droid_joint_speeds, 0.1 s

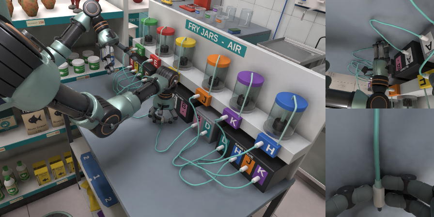R joints 34 -8 63 -3 -92 -119, 605 -159 851, 6 6 -100, -55 84 2, 10, tips 0 -16 130, 12 10 131, -12 13 131. L joints 32 -8 95 37 -113 -149, 558 38 1069, 9 -66 -75, 99 14 0, 126, tips 0 75 146, 12 -74 146, -12 -74 147. Torso joints 779. Base. Camera -28 -668 1516, 63 51 -59, 67 -74 7

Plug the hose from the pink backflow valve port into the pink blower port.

[0.00, 0.00, 0.01, 0.00, 0.00, 0.00, 1.00, 0.000, 0.051, -0.043, 0.000, -0.046, -0.030, 0.000, -0.046, -0.031, 0.00, 0.00, 0.01, 0.00, 0.00, 0.00, 0.00, 0.000, 0.000, 0.000, 0.000, 0.000, 0.000, 0.000, 0.000, 0.000, 0.000, 0.000, 0.000, 0.00]
